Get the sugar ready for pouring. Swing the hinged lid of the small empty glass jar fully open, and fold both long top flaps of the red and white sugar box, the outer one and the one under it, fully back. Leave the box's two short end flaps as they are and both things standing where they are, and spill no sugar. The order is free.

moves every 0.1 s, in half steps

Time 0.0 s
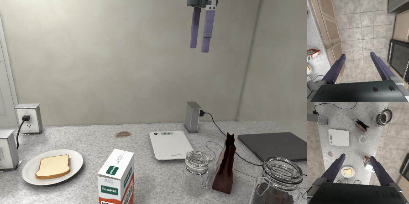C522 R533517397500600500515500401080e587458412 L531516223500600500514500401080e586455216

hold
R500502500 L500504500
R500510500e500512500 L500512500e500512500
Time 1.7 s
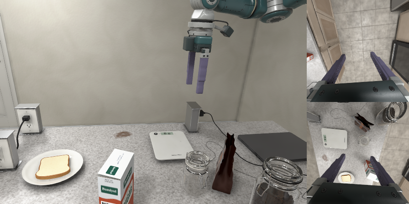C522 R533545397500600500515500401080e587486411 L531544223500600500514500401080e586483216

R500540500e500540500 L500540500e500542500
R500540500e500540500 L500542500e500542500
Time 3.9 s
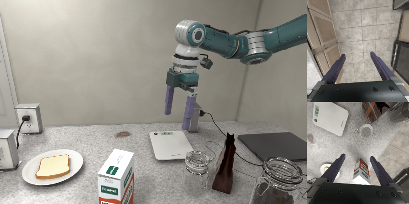C522 R519565382494600505550508414080e573515400 L531566223500600500514500401080e586505216

R441488444505462507500
R441488446505462507500
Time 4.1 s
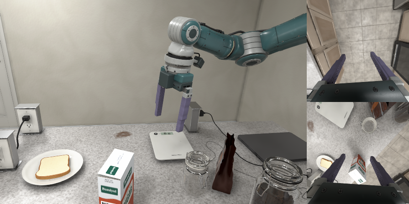C522 R514564377492599506558510419080e567515395 L531566223500600500514500401080e586505216

R442490448505462507500
R438492448505462507500
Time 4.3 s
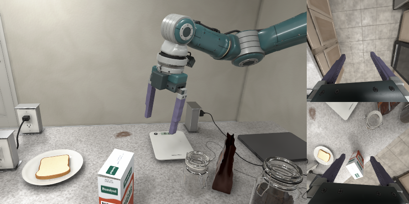C522 R507562370488599507571513431080e563514390 L531566223500600500514500401080e586505216

R436498448505462507500
R436504448507462506500
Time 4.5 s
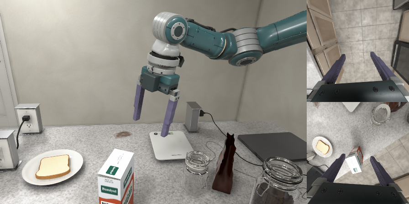C522 R502562366486599507578515439080e558512384 L531566223500600500514500401080e586505216

R436510448507462508500
R437524452506462509500
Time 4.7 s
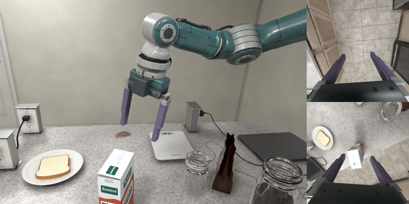C522 R495562361484598507585518450080e554510377 L531566223500600500514500401080e586505216

R440536458503462507500
R454542471505466507500
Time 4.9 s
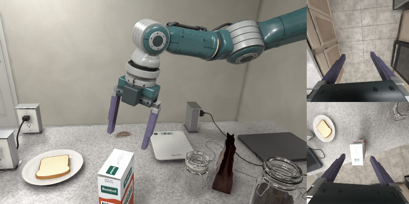C522 R487566355480598506592521466080e551508370 L531566223500600500514500401080e586505216

R468540485505472507500
R483528494502484506500
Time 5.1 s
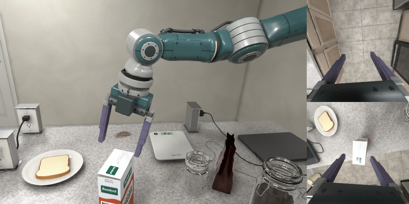C522 R484570353478597506594523477080e550507365 L531566223500600500514500401080e586505216

hold
hold
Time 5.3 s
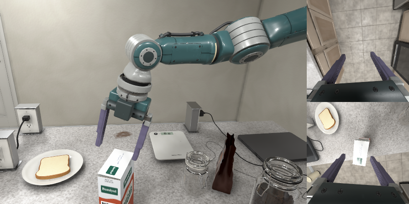C522 R483572353476597506595524479080e550508365 L531566223500600500514500401080e586505216

R501502502500500500500
hold
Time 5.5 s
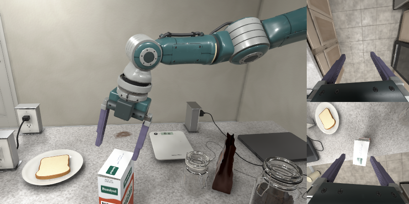C522 R483572353476597506595524479080e550508365 L531566223500600500514500401080e586505216

hold
R503530497
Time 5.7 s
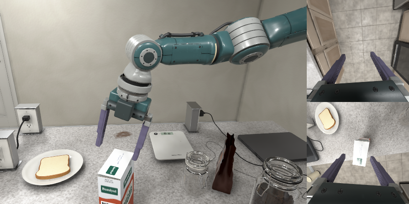C522 R483572353476597506595524479080e550508365 L531566223500600500514500401080e586505216

R507560495
R509564496
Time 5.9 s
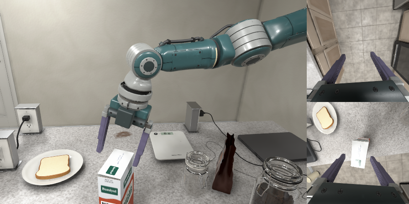C522 R483576353476597505595524479080e551509362 L531566223500600500514500401080e586505216

R506546498
R506524498
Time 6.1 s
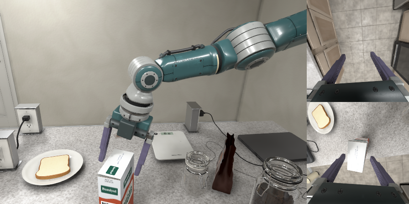C522 R484583353477597506595524479080e551510359 L531566223500600500514500401080e586505216

R510508498
R511498500
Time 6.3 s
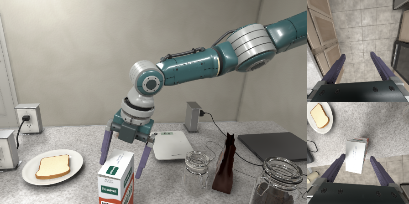C522 R485584352476597505595524479080e552512361 L531566223500600500514500401080e586505216

R508492499
R506490500
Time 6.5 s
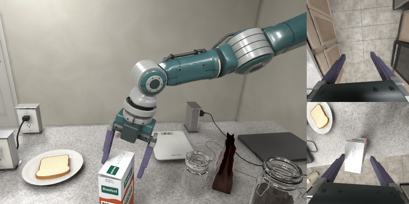C522 R486583352476597506595525479080e553513363 L531566223500600500514500401080e586505216

R504488500
R504484498
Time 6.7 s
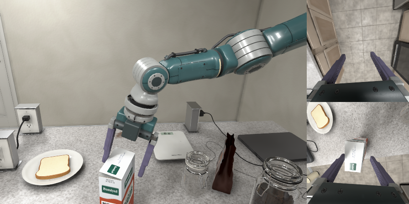C522 R486582352476597506595525479080e553513365 L531566223500600500514500401080e586505216

R506478498
R514472497
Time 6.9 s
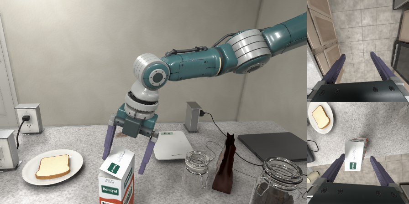C522 R487580352476597506595525479080e553513367 L531566223500600500514500401080e586505216

R518470497
R524470495
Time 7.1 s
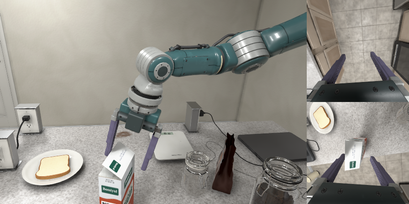C522 R489576352476597506595525479080e554514370 L531566223500600500514500401080e586505216

R530472494
R540478492
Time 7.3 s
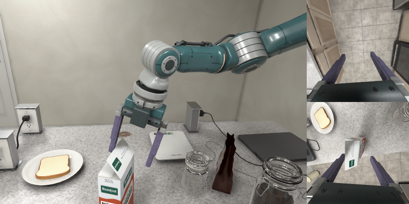C522 R492573351476597506595525479080e555515373 L531566223500600500514500401080e586505216

R547486489
R551496488
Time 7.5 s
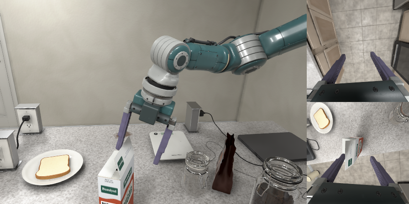C522 R496572350476597506595525479080e558517377 L531566223500600500514500401080e586505216

R549504489
R544514491
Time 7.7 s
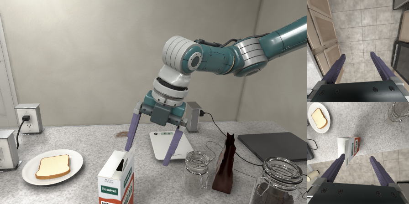C522 R500572349476597506595525479080e560519379 L531566223500600500514500401080e586505216

R537520491
R530524494
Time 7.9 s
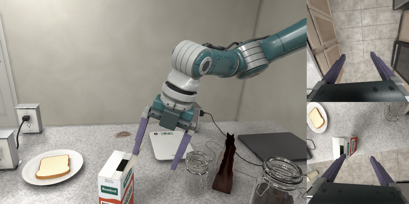C522 R506574348476597506595525479080e562520381 L531566223500600500514500401080e586505216

R522524495
R516522496
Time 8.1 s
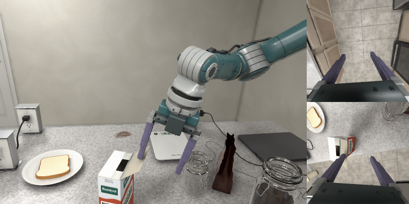C522 R508576348476597506595525479080e563522382 L531566223500600500514500401080e586505216

R510518498
hold
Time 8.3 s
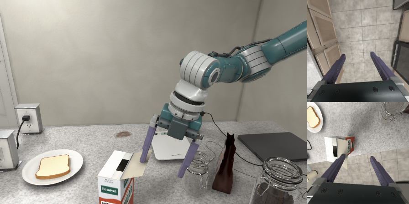C522 R509578347476597506595524479080e564523382 L531566223500600500514500401080e586505216

R502504499
hold
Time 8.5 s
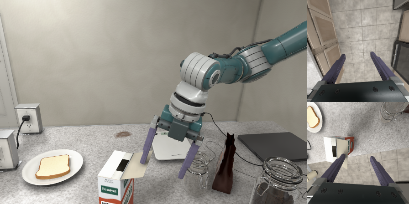C522 R509579347476597506595525479080e564523382 L531566223500600500514500401080e586505216

hold
R480464504501500508500
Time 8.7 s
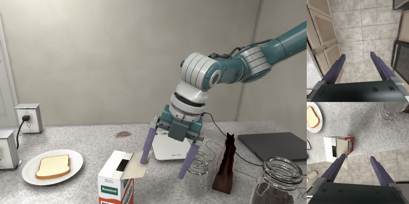C522 R509579347476597506595525479080e564523382 L531566223500600500514500401080e586505216

R458432508503500518500
R431438515506500526500
